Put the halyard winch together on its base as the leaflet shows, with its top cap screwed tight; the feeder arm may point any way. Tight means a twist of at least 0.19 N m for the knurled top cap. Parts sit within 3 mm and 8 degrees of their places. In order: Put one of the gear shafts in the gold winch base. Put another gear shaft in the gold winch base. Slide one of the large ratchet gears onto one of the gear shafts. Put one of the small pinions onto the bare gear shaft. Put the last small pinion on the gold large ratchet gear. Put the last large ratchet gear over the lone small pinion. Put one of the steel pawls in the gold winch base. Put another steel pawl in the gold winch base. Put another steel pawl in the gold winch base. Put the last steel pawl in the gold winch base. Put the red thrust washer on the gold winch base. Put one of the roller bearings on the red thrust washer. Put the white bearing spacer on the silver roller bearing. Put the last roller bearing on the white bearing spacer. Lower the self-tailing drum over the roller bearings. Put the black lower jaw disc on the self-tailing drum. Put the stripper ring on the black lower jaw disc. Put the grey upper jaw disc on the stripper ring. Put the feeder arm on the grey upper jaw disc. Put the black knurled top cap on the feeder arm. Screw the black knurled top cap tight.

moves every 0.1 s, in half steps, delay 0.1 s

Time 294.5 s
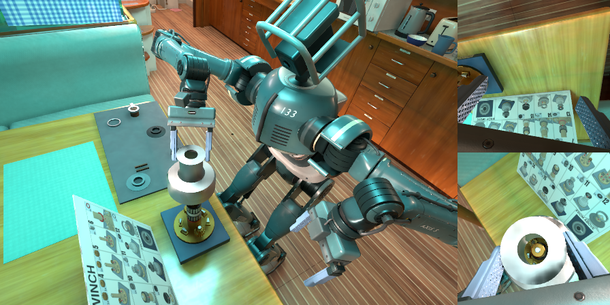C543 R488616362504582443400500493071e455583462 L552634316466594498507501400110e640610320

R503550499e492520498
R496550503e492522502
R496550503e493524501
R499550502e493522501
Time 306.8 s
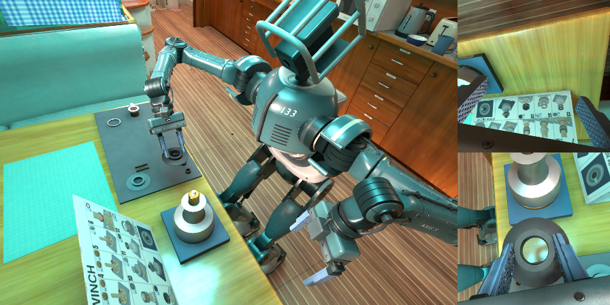C543 R471647399531582452416500446047e454603504 L552634316466594498507501400110e641610321

R552460387498498499500
R553464386498498499500e494462378
R551474389
R547484401
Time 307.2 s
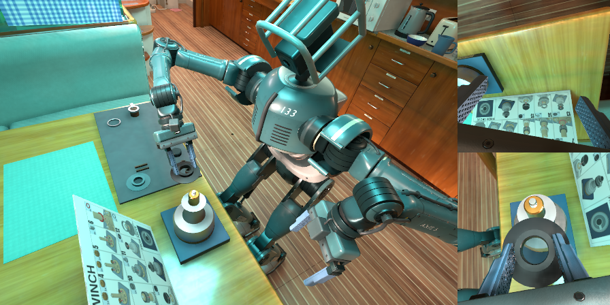C543 R483640374532582453417501444047e450595477 L552634316466594498507500400110e641610321

R531500430497498501500
R518512459
R504512484500500500500
R498506495
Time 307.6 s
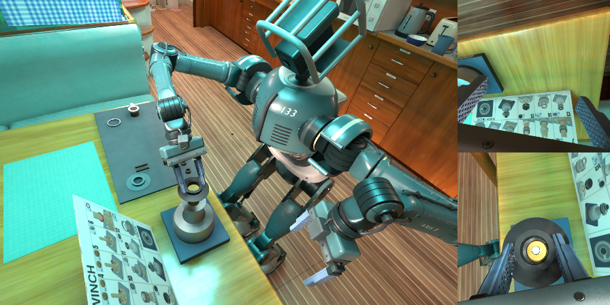C543 R490640361532582453418500443047e452593460 L552634316466594498507501400110e641610321

hold
hold
hold
R499504502
R501508503
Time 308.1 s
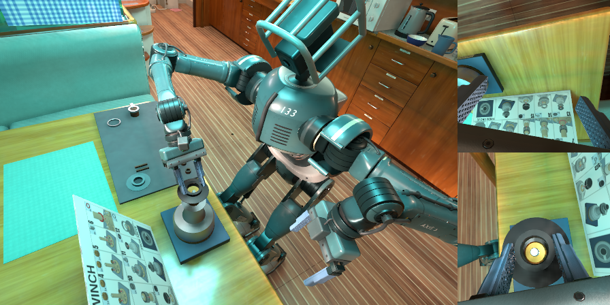C543 R489641361532582453417500444047e452593459 L552634316466594498507501400110e641610321

R501510503
R501510503
R500510500
R500512500
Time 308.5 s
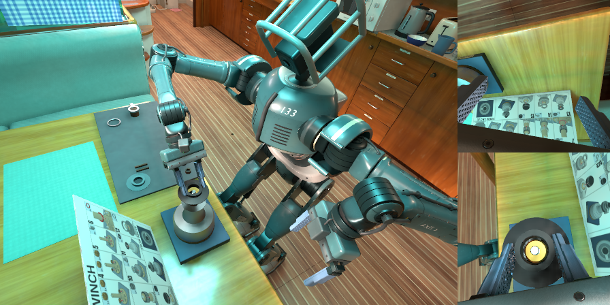C543 R490643361532582453417500444047e452594460 L552634316466594498507501400110e641610321

R500512500
R500510500
R500510500
R500512500
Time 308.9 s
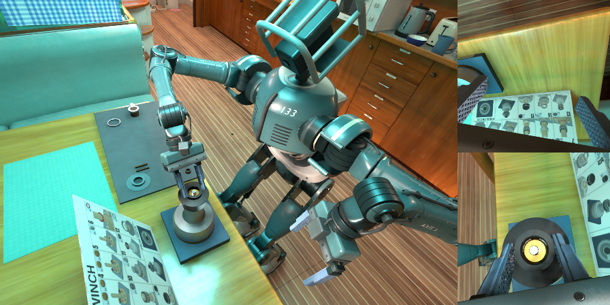C543 R490645361532582453417500444047e451595459 L552634316466594498507501400110e641610321

R500510500
R500510500
R500510500
R500512500
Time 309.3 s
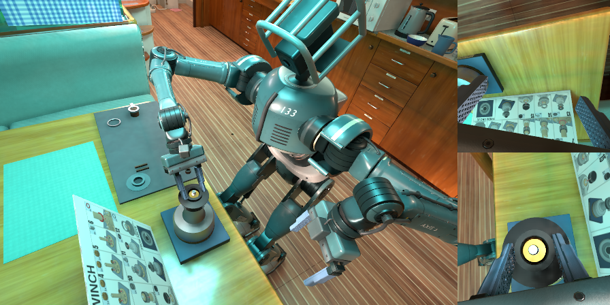C543 R490647361532582453417500444047e451596459 L552634316466594498507501400110e641610321

R500512500
R498510499
R498510499
R498512499
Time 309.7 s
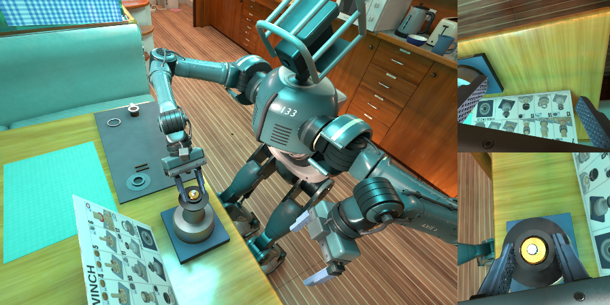C543 R490650361532582453417500444047e451597459 L552634316466594498507501400110e641610321

R498512499
R498510499
R498510499
R498512499
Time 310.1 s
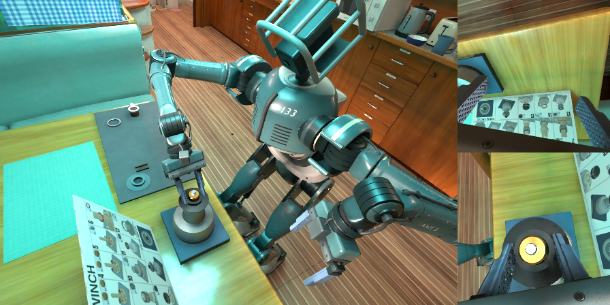C543 R490652361532582453417500444047e451598459 L552634316466594498507501400110e641610321

R498512499
R498510499
hold
hold
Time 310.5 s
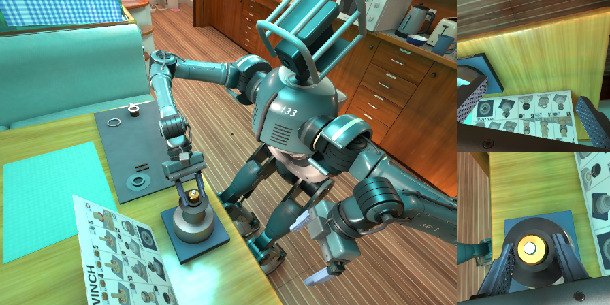C543 R490654361532582453417500444047e451599459 L552634316466594498507501400110e641610321

R500504500500500500514
R499498502
R494484511e500486512
R489470521
R474462536500504500500
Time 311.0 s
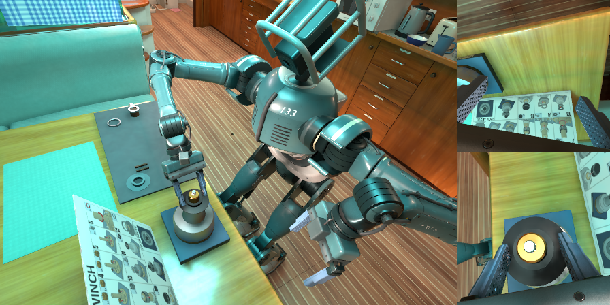C543 R489652362532582453417500444061e451598460 L552634316466594498507501400110e641610321

R460464553500508500530
R440476577500514500500
R423492595500520500500
R414506603501524498500e510512624
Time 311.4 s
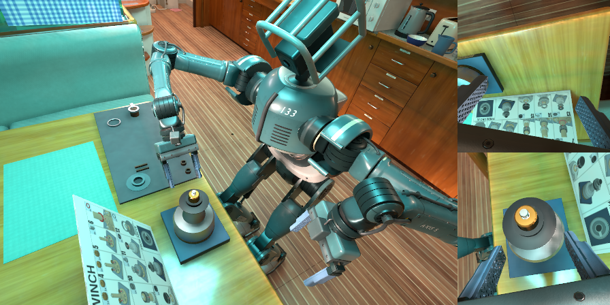C543 R480645373529582451414500449079e450596474 L552634316466594498507501400110e641610321

R412512607501526498500e521514621
R413516605500526500500
R413520605500526500500
R411522604502526501500
